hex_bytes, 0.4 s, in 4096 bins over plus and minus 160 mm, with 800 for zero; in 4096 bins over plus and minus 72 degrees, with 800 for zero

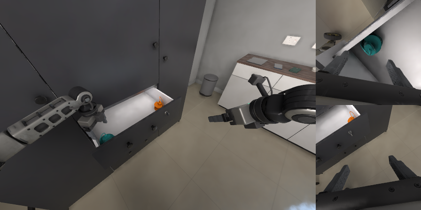R 244 303 278, -20 79 58, 94 0 33, 94. L -294 463 334, -1 100 -1, 14 1 99, 90. Base. Head 6 42. Camera 624, 0 67 74, 100 0 0

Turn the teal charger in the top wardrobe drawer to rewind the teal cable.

800800800800800800258800800800800802D042E1800800800800800
